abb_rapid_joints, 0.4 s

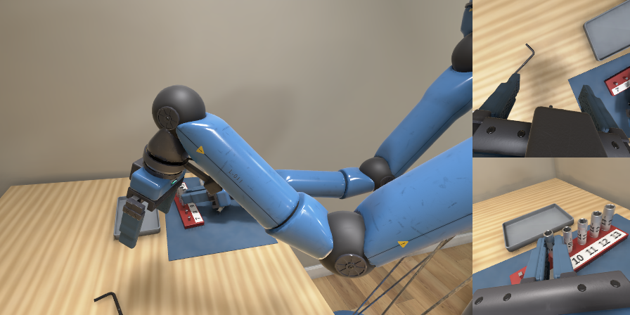R joints -28 20 71 -21 -20 -158, 698 83 52, 89 34 -31, 35 -94 0, 12. L joints 10 33 96 0 -111 -5, 637 314 154, 29 5 -96, 9 -100 -3, 94. Torso joints 621. Camera 363 607 470, 32 -85 -42, -92 -39 8
T_ROB_R: MoveAbsJ [-28.1,19.7,70.9,-21.1,-19.7,-157.8], vmax, fine, tool0;
T_ROB_R: g_MoveTo 12.2;
T_ROB_L: MoveAbsJ [10.0,32.9,95.6,0.0,-111.3,-4.9], vmax, fine, tool0;
T_ROB_L: g_MoveTo 94.0;
Set_torso [621.2];

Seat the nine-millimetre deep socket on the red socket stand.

T_ROB_R: MoveAbsJ [-28.1,19.7,69.9,-22.1,-18.9,-156.9], vmax, fine, tool0;
T_ROB_R: g_MoveTo 0.0;
T_ROB_L: MoveAbsJ [10.0,32.8,95.7,0.0,-111.3,-4.9], vmax, fine, tool0;
